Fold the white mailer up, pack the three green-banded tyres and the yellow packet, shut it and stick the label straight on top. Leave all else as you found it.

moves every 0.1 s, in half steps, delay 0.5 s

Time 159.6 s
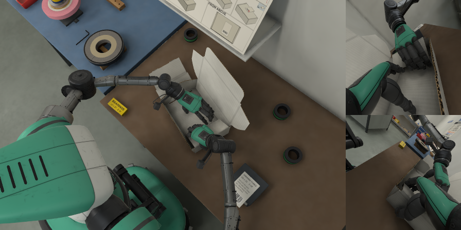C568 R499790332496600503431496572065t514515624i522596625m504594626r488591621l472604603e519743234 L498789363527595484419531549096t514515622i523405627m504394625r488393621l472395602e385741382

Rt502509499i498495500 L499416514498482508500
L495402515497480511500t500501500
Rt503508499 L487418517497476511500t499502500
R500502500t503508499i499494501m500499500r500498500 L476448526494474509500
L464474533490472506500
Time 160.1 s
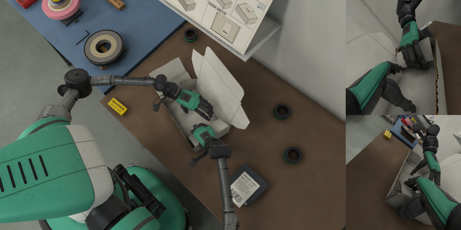C568 R501791333497600504453495588061t513518624i523596626m504593626r488590621l472604603e519742229 L498787365531594485414534539096t515511623i521395624m504394625r488393621l472395602e381740383

L459488537489468505500
L456492536490468503500
L456494536490468503500
L457494538489468505500e451482497
L457494538489468505500
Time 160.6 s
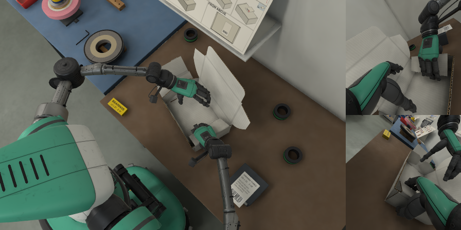C568 R501791334497600504452495588060t514519624i522596625m504592626r488589621l472604603e520741229 L493767372525596486405527515096t515512623i521394624m504394625r488393621l472395602e374726387

L456492536489468505500
L455494537489468505500
L456494539489468505500
Rt504508499i499494501r500501500 L457494538489468505500
L467496527493476504500
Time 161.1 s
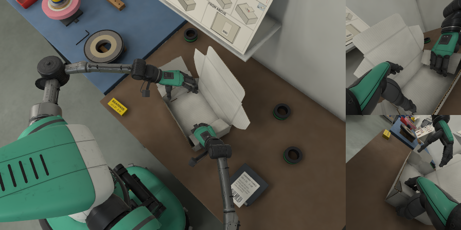C568 R501791334497600504452495588060t514519624i522595625m504592626r488588621l472604603e520741229 L482765381527595485404524486096t515512623i521394624m504394625r488393621l472395602e363723387

L484498512
Rr500499500 L497500502
L500500500500500500500
hold
hold
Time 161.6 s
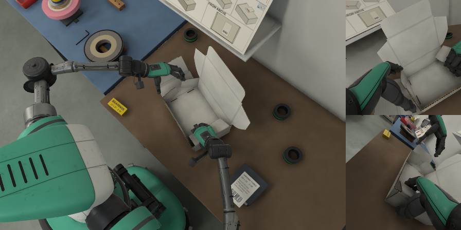C568 R501791334497600504452495588060t515519624i522596625m504592626r488589621l472604603e519741229 L470764391528595483412518456096t515512623i521394624m504394625r488393621l472395602e351720385

Li500499499
Lt500507497i500492496m500495498r500498500
Lt500515492i500484491m500488493r500491496l499496497
Lt501520487i500480487m500482488r500483490l499492494
Lt499517487i500481486m500482487r500482487l498484486
Li500489490m500488490r500489491l498482483
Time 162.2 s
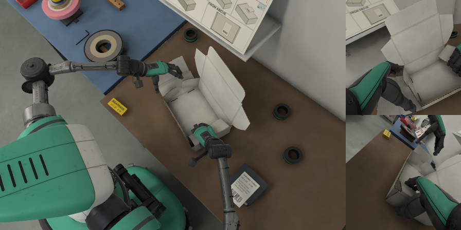C568 R501791334497600504452495588060t515519624i522596625m504592626r488588621l472604603e519741229 L469764391528595484413518454096t515512623i521394624m504394625r488393621l472395602e350720384

Lt499504495i500494493m500493494r500493494
Lr500495495
Lm500499499l499497496
L507518503t500496504i500504504m500505504r500505504l501504504
L517550508500502500500t500496505r500505504
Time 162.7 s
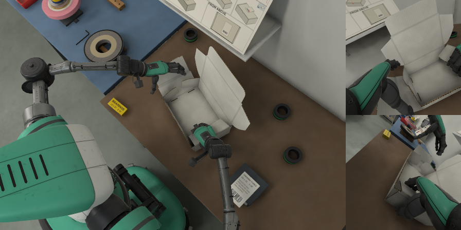C568 R501791334497600504452495588060t516519624i522596625m504592626r488588621l472604603e519741229 L469764391528595484413518454096t515535608i521372610m504372611r488374609l471382592e350720384

L518566510t500496504i500504504m500505504r500505504
L514558508500502500500t500496503i500505504m500504504r500503503l500499499
L507540500500502500500t500497502
L503528493t500499500i500502501m501500500
L501518483t500493504i500505502m500502500
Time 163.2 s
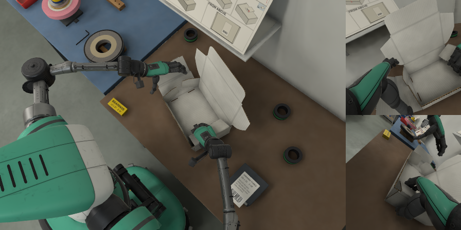C568 R501791334497600504452495588060t516519624i521596625m504592626r488588621l472604603e519741229 L470767392528595484413518454096t515534608i521372609m504372610r488373607l471380590e350720384

L504510472t500499500i500501500m500501500e505500501
L508504467t500496503i500503502m500503502
L511506465t500492504i500504503m500505503
L510506470t501487507i500507504m500507503
Rt502509499i499496500
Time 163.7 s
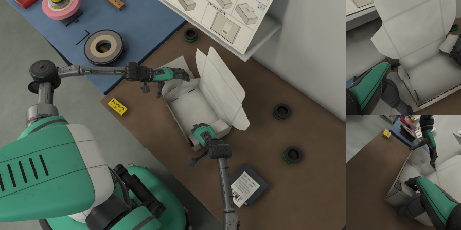C568 R501791334497600504452495588060t516519624i521596625m504592626r488588621l472604603e519741229 L473779392527595483412517455096t515530612i521378614m504377614r488377611l472382592e354725385

Ri499498500 Lt507494503m499506503r500508505l500506505
Lt508501500i500498500m499502502r500508506
Rt500510499 Lt503511494i500491495m500495498r500499499l500497497
Ri500496501 L500498500m500495498
R498500501502500499500i500495501
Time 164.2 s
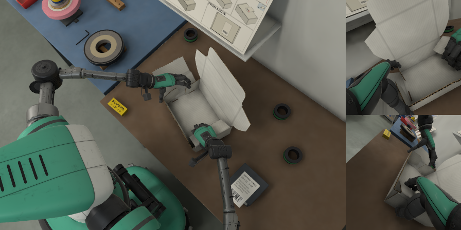C568 R501791333497600504452496588061t515516624i521593626m504592626r488588621l472604603e519741229 L474779385528595484412518456096t507522616i521386618m505378615r488377611l472382591e356726385

Rt499508499 Lr500498498l499497497
hold
R500500500500500500500
R500498500
R499498498503500501500 L499498498
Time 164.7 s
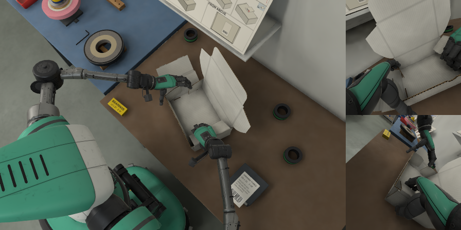C568 R501791333497600504453495588060t517519624i520596625m504592626r488588621l472604603e519741229 L475780384527595483412517455096t515527614i521379614m504378615r488379612l472383592e356726385

hold
hold
R500498500
hold
hold
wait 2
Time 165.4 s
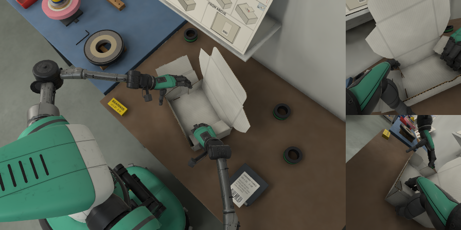C568 R501791333498600504453495588060t516519624i520596625m504592626r488588621l472604603e519741228 L475780384527595483412517455096t514528614i521378613m504378615r488377611l472382592e356726385

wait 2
L497496514500506500500
Rt498507499i501494501 L495492526500510500500
L496492535
L498496532500502500500
L501498521
Rt501508499
L500498500
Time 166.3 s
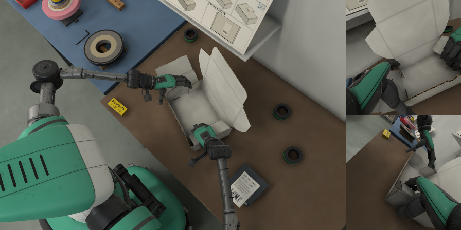C568 R501791333498600505453495588060t516519624i520596625m504592626r488588621l472604603e519741228 L475780385527595483412517457096t514528614i521378613m504378615r488377611l472382592e356726385

hold
Lr499505505l496503503
Lr499512506l499508507
Lr498514506l498508507
Lr497514505l497511508
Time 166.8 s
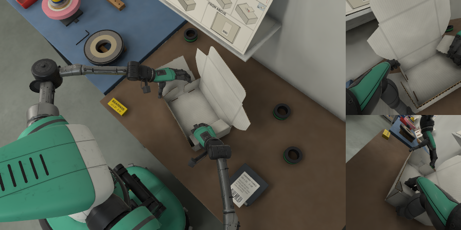C568 R501791333498600504453495588059t514519624i521595625m504592626r488588621l472604603e519741228 L474779392526595482410517459096t514528614i521378613m504378615r488377611l472382592e356725385

Rt502508499 Lr495515504l496512508
Lr497515503l496513507
Lr499515502l497513506
Lr501514501l498514505
Lr502514500l498514504
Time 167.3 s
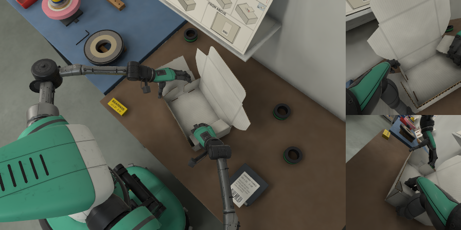C568 R501791333498600504453495588059t514519624i521595625m504592626r488588621l472604603e519741228 L474779392527595482410517459096t514528613i521378613m504378615r486390618l469391599e356725385

Lr502514499l500514503
Lr502514498l502513502
Lr502513498l504512501
Lr502512498l505512500
L499498498498502501500r502511498l505511499
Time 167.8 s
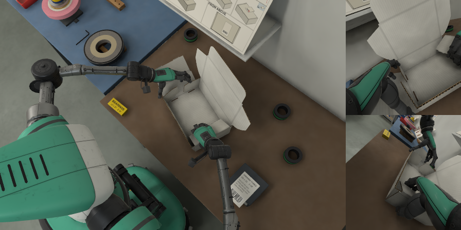C568 R501791334498600504453495588059t515519624i522595625m504592626r488588621l472604603e519741228 L474779392527595482410517459096t514528613i521378613m504378615r483414622l464412610e356725385

L499494494494504506500r501510498l505509499
L498492489487506510500r501510497l504507498
L496492482482502513500r501510497l503505498
L496496474481494514500r501509497l502504498
L504500472484486508500r501509497l502504498
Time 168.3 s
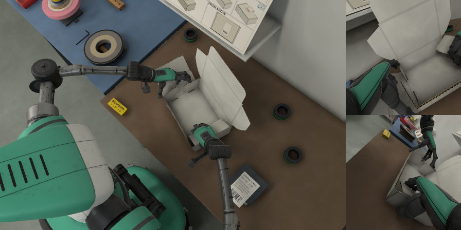C568 R501791333498600504453495588059t515519624i522595625m504592626r488588621l472604603e519741228 L474779392526595482410517459096t514528614i521378613m504378615r486435619l468433612e356725385

L510506470490480499500r501507497l501504498
Rt503508499i499495500 L513508476496482493500l501504498
L510510482498488489500r501503499
L505512490503496489500r501503499
L501516497506500487500r501503500
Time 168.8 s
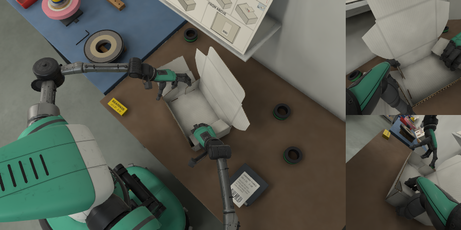C568 R501791333498600504453495588059t515519624i522595625m504592626r488588621l472604603e519741228 L473777387518593469410503457096t515529613i521378613m504376614r488450615l473443609e358724386

L498518501508502486500
L497516502507504489500r500500501
Rt500509499i499495501m500499500r500499500 L497510499505504492500r499498501
Lr499496501
Lr498495500
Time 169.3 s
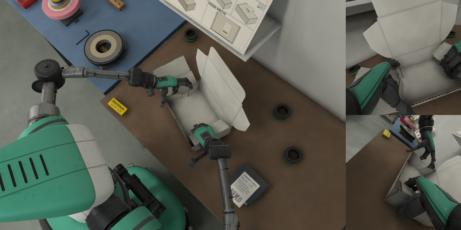C568 R501791333498600504453495588059t516519624i521594625m504592626r488588621l472604603e519741228 L476780382529591470415509448096t515529613i521378613m504377615r490457612l474448607e358726385

Lr499497500
Lr500501500
hold
L500502500498502501500r501504499
L497506502494510501500r501505498
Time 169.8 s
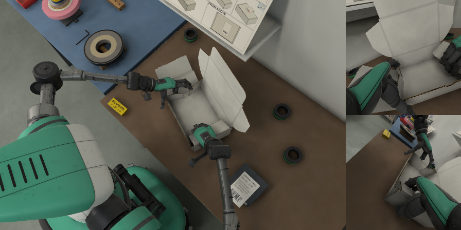C568 R501791333498600505453495588059t517519624i520595625m504591626r488588621l472604603e519741228 L476783382535590473415518450096t515529613i521378613m503377615r489456613l474448607e355728384

L494510506489516502500i500501501
Rt499508499i501494501 L492512507488514503500e508486505
L492512502490512503500i498503502r500498500
L493514500490510503500t499500500r500497501
L493514497491506505500
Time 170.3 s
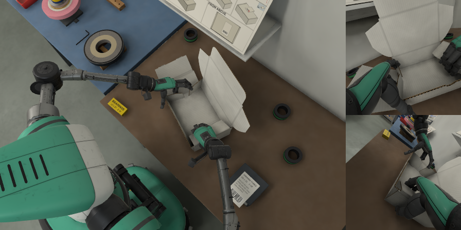C568 R501791333498600504453495588059t516519624i520595625m504591626r488588621l472604603e519741228 L476783382534590472414517451096t516529613i522377613m503377615r489456613l474448607e355728384

L496510498495504503500
hold
L499506498r499499501
hold
R500498500502500499500 L499504498498500504500r499498501
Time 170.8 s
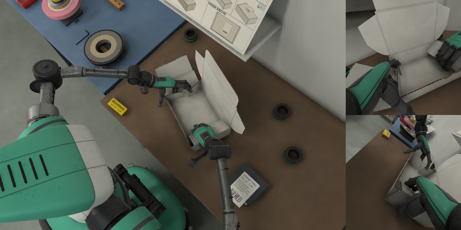C568 R501791333498600505453495588058t516519624i521595625m504591626r488588621l472604603e519741228 L474785383529587461409512460096t515529613i524377613m503377615r489457612l474448607e356726385

R499498498505502490500 L500502496496498509500
R497498499511506479500 L500500496496498512500r500499500
R495498499512508474500 L499498494494498513500r501501499
R495498499514506473500 L500496493495498515500i497501500r501503498
R495496499514506473500 L500496493495496515500m502501501r501505497
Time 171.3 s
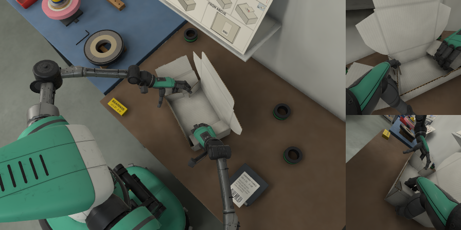C568 R501791333498600505453495588058t516519624i521594625m504591626r488588621l472604603e519741228 L473785383529587460409512461096t515529613i524377614m502377615r489456613l474448607e356726385

R495496499513506476500 L499498494494496513500r501505498
R496498500510504485500t499509498i500497500
Rr500497500 Lr500501500
R500498500 L501502497r500498502
Rm500499500 Lr500495503
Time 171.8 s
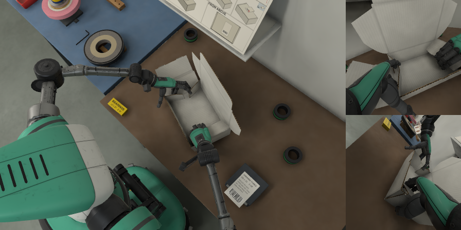C568 R501790333521597514458496590059t516519625i521593625m504591626r488591621l472604603e519741224 L473784381521588457409501458096t515529613i524377613m502377615r489457612l474448607e359725386

Lr499492504
Lt492499501m502501500r499492503
Lt489490506r498494502
Lt491480509r499498502
Lt490483506i497502501r499501501
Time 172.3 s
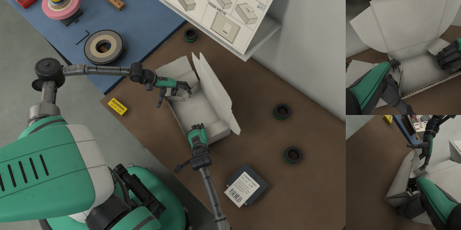C568 R501790333527595517459495591059t516518624i521593625m504591626r488592621l472604603e518741222 L473784381519588456410498457096t515529613i524377613m502377615r490459612l474448607e359724386

Lt494483504r501508496
Lt496493501r502511492
Rt499509499 Lt501499500r502511492
Lt502503499i497502501m502500500r502510492
Lt499499500r502506496
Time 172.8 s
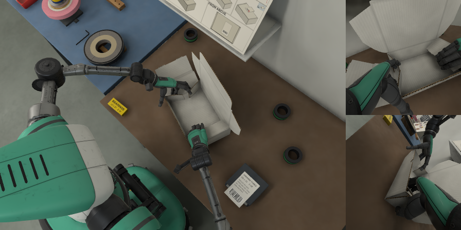C568 R501790333527595517459495591058t516518624i521593625m504590626r488592621l472604603e518741222 L473784381519588456410498457096t503514620i524377613m502377615r488450617l474448607e359724386

Li497501501m502499500r500500501
Lr499491507
Lt497498500i497502501r498489508
Lt497497499r499488508
Lt497496499r501488506
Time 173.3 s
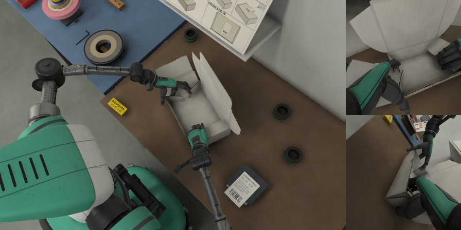C568 R501790333527595517459495591058t515518624i521593625m504590626r488592621l472604603e518741222 L473784381519588456410498457096t500509621i524377613m502378615r490464607l474448607e359724386

L499502498t498496500r501493503
Lt499496500r500502498
Lt498496500m502499500r500511494
Rt500511499 L501502497498502504500r500505497
R500496500t500512499i501497501 L501502497497502507500t495497499r500505497
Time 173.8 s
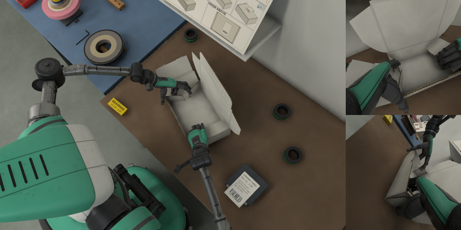C568 R501790333527595517459495591058t515518624i521593625m504590626r488592621l472604603e518741222 L473784381519588456410498457096t496506620i524377613m502377615r489450617l474448607e359724386

R501494502t500512498m500499500 L502502499495500508500r500505497
L500502500497500507500t497498499r500505497
L499504498t501497500r500504497
Ri500496500 Lt504494501
Lt506493501r500501500
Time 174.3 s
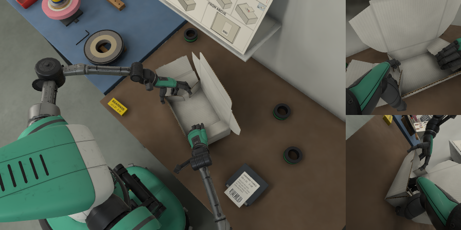C568 R501790333527595517459495591058t515518624i521593625m504590626r488592621l472604603e518741222 L473784381518587455410497457096t494501620i524377613m502377615r489454614l474448607e359724386

Lt504492501r500499502
Lt501494500r500498502
Rl500497502 Lt499497500r499496503
Rl498495503
Rl498495503
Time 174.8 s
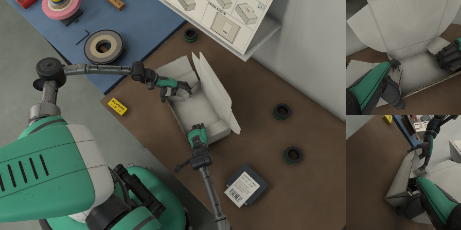C568 R501790333527595517459496591057t515519624i521593625m504590626r488592621l472604603e518741223 L473783381516587454410494457096t492497620i524376613m502376614r489458611l474448607e361724386

Rl498495503
Rl498495503
Rl498495502
Rl499494502
Rl499494502
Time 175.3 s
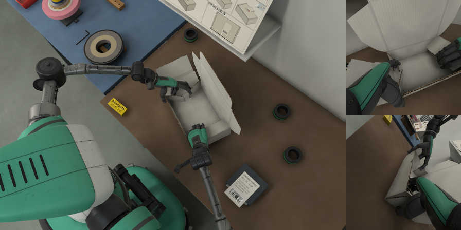C568 R501790333527595517459495591057t515519624i521592625m504590626r488592621l471600605e518741223 L473784381516587454410494457096t493494620i524376613m502376614r488455614l474448607e360724386

Rl499494502
Rl499494502
Rl499494501
hold
hold
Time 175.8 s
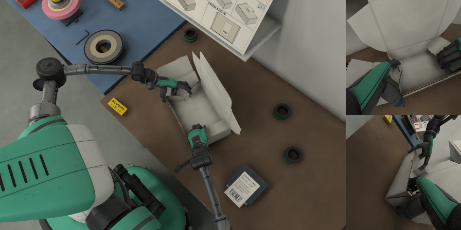C568 R501790333527595517459495591057t515519624i521592625m504590626r488592621l469589609e518741223 L473783381516587454410494457096t492494620i524376613m502375614r488454614l474448607e360724386

R500498500497500511500l500488501
R503496501492498521500
R505496501491498527500l500488501
R505498501489500528500r500499500l500488500 Lt501498500r501503498
R505498501489500528500r500499500l500488500 Lt503498500r501504497
R505498501488500526500l500488500 Lt504496500r501505497
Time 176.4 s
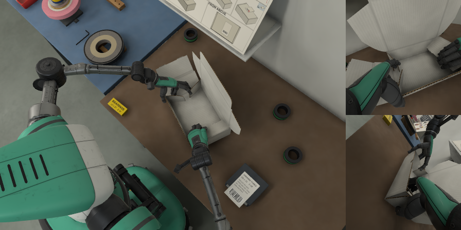C568 R501790333527595517459495591057t516519624i521592625m504590626r488592621l468581611e518741223 L473784381516587454410494457096t492494620i524376613m502376614r488454614l474448607e360724386

R505500501492502517500 Lt504495500r501504497
hold
R503504498498504504500 Lt500498499
hold
hold
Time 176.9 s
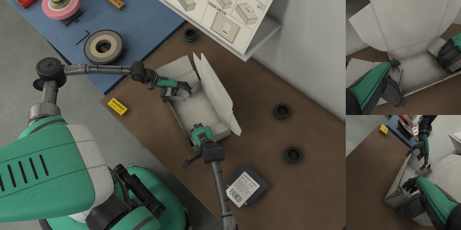C568 R500789333503600508458494590057t515517625i522590625m504590626r488589621l468573612e519740226 L473784381516587454410494457096t494492620i524376613m502375614r488456613l474448607e361724386

R503500498493502511500 Lr500497502
R504496500487502522500 Lt501499500r499495503
R506494499486502527500 Lt503495500r500495503
R504494500486502527500 Lt505493499
R504494500486502527500t502514498 Lt505492499r500500501
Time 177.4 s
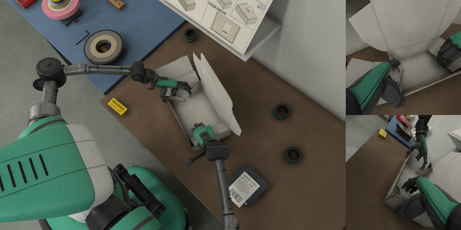C568 R500789334498600506458494590058t514516625i522590625m504589626r488588621l468572613e519740227 L473784381516587454410494457096t497488619i524376613m502375614r489458611l474448607e361724386

R504496500487502524500 Lt503494499r500503499
R502498499490502515500
Lr501504497
Lr501505497
Lr501505497
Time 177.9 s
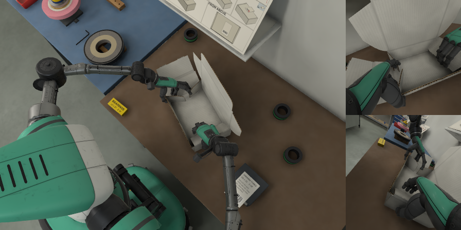C568 R501786333478597497458494591058t514516625i522590625m504589626r488588621l468570613e520741231 L473784381516588454410494457093t500484618i523376613m502375614r489453615l474448607e361724386

Lr500504497
R500504500
Ri499496500m500496500r500496500 Lr500502498
Ri500487500m500489500r499488500
Ri502493502m498493503r496491502
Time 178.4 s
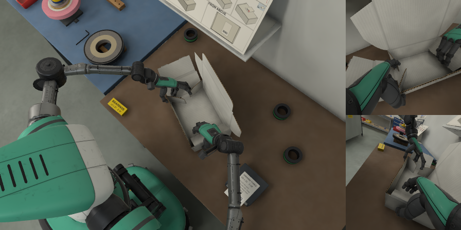C568 R501785333472596494459494591058t514516625i522590625m504589626r488588621l468570613e520742233 L473784381516587454410494457091t500482618i523377613m502375614r489456613l474448607e361724386

Ri502486499m499486498r498486498
Ri501486498m500486497r500486497
Ri499485498m501486496r501486497
Ri499489498m501486495r501487496
Rt501516498i499489498m501487495r501487496l501495500
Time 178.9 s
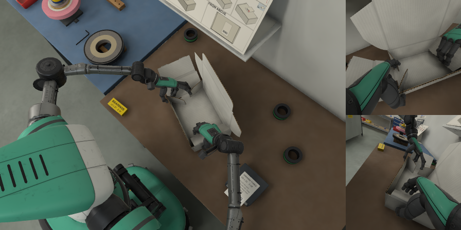C568 R501785333472596494459494591051t514516625i521581625m504582626r487581622l468570613e520742233 L473784381516587454410494457091t500482618i523377613m502375614r490458611l474448607e361724386

Ri499488497m500487495r501487496 L500500500
Lr500497502
Ri499489497m500490498r502490498 Lr499496503
Ri499488496m500490498r502490498l502496500
Ri499488495r502492498l502496499 Lr499497502
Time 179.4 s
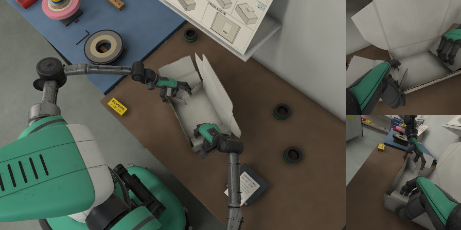C568 R500785334472596494459494591039t515513625i522565624m504570624r485569620l468565613e520742233 L473784381516587454410494457090t501482618i523377613m502375614r490458611l474448607e361724386

Rt501521498 Lr499500501
Ri499491496r501495498l501498499 Lr500502500
Rt501523497i499493497r501495498l502497500 Lr501504499
Lt501502502i500502502m500503502r501500500l499496502
L497486499t510529505i501509507m500511508r500442508l497452498
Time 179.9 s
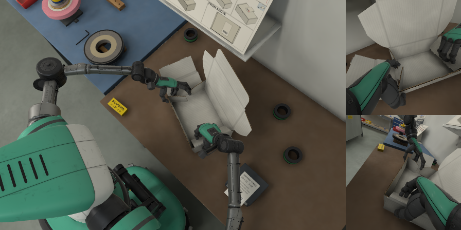C568 R500785334472596494459494591036t515510625i522557623m503564623r486563619l470560613e520742233 L473784381515587454410493457088t501481618i521379614m504376615r489454614l474448607e361724386

L490464499t512541500i500507506m500509506r499410490l497447493
Rr501494498l502496499 L491454505503502498500t512535496i500500499m500501499r502422483l499453486
Rr501493498l503494499 L501462506508504498500t505524490i500491492m500492492r500466482l500472480
Rr501492498l503493498 L512472509512504497500t500518488i500489491m500486489r499493492l499479481
L518480510514506496500t500513489i500488490m500489491r498500498
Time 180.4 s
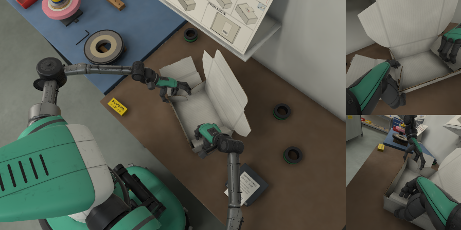C568 R500785334471596493459494591035t515509625i522557622m503563623r487562619l472558612e520742233 L473784381515587454410493457088t502482619i521380615m504378616r489453615l473444609e361724386

L519484512514506496500t501506493i500493494r499501499
L518488510511506495500t502502497l499495494
R501504497498500501500 L514492508510504497500t501501499l499497496e511492503
L511498507l499497497
L510502505502500499500
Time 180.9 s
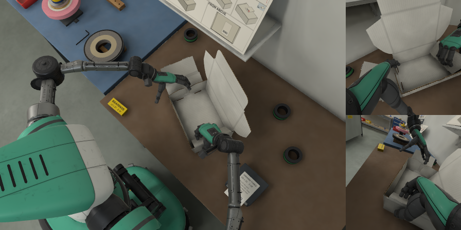C568 R501785334472596493459494591035t516509625i522556622m503562623r488560619l473555612e520742233 L473774382516590459409498459096t513532612i521376612m504374611r488368605l471381590e359722386

R499504498 L509502504
L507502503
hold
hold
R501504497499502498500t499522497 L501498502
